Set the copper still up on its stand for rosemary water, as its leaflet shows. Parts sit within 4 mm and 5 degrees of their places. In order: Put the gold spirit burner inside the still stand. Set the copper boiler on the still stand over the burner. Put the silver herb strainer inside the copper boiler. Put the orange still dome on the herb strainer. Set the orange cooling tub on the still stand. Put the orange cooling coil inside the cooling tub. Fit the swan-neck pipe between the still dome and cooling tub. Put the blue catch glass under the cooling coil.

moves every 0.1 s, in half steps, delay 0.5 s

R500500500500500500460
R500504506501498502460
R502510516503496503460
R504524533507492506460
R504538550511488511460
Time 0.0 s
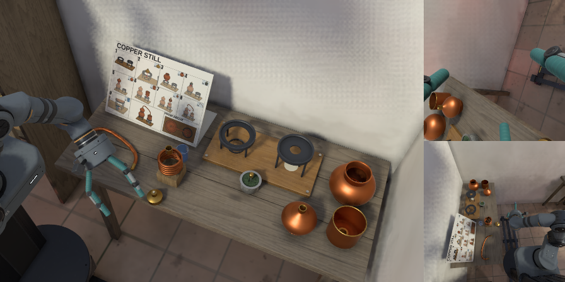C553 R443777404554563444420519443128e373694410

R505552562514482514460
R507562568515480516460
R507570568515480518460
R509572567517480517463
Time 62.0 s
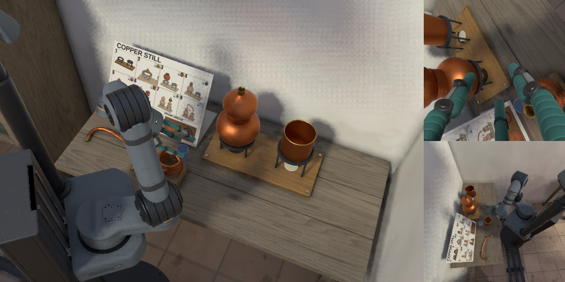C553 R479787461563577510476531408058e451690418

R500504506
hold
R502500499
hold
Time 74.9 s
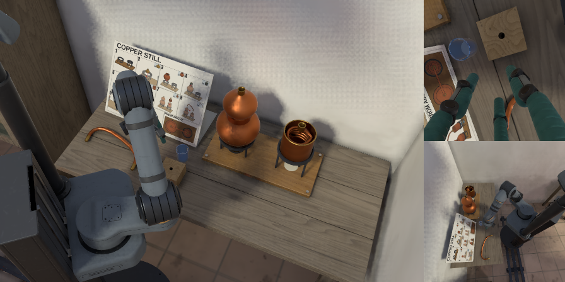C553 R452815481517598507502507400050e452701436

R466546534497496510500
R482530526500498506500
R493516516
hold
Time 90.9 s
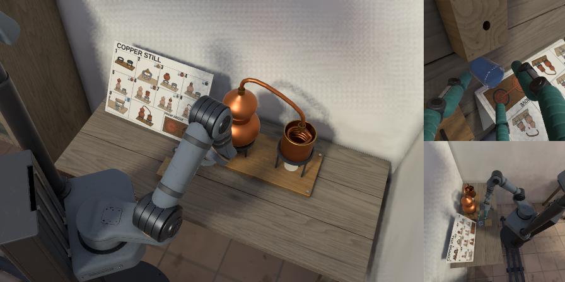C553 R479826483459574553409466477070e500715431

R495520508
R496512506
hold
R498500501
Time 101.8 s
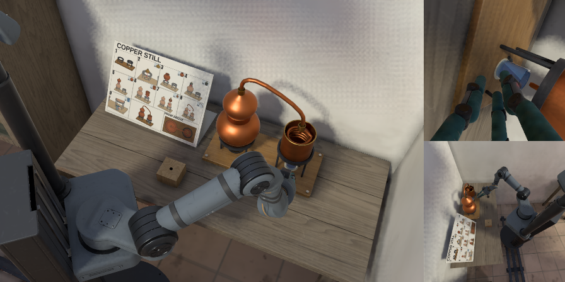C553 R568831457530564571432462563026e526730398

R495492487500500500540
R499498496500498500540
R500500500501500502540
R500500500501500502540
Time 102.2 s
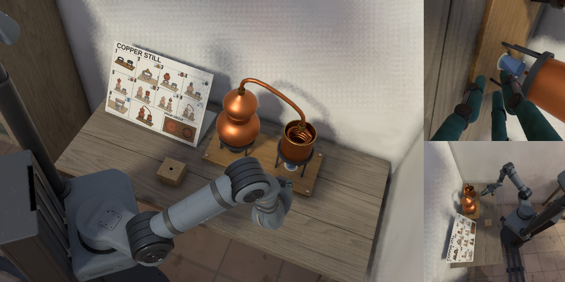C553 R563822444530564571433461563028e522720387

R500500500500500500536
hold
hold
hold
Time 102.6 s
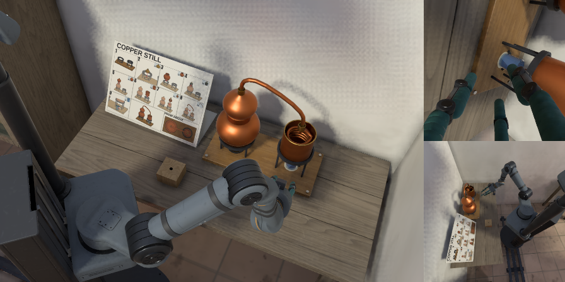C553 R562820441530564571432461563060e520717384

hold
hold
hold
hold
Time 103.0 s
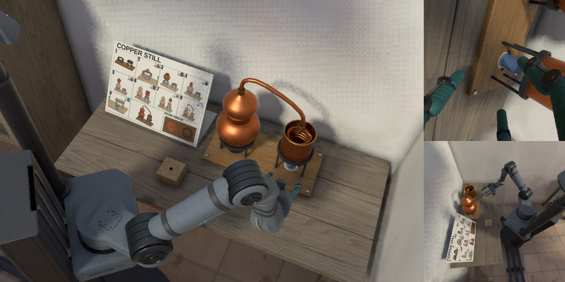C553 R562820441530564571433461563095e520717384

hold
hold
hold
hold
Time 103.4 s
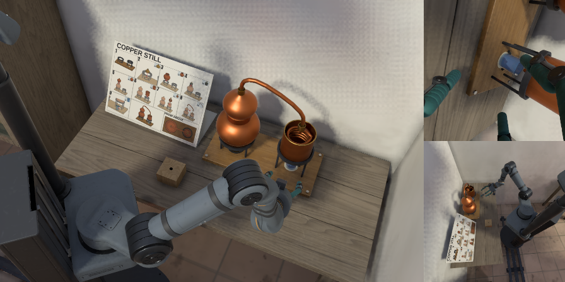C553 R562820441530564571433461563100e520717384

hold
hold
hold
hold
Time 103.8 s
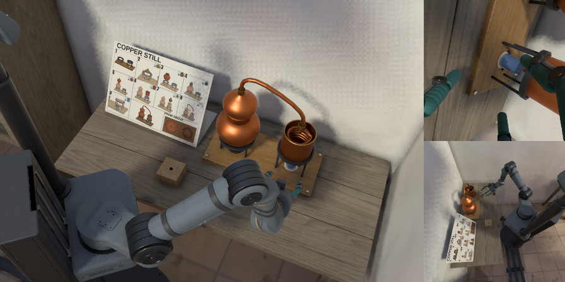C553 R562820441530564571433461563100e520717384

done
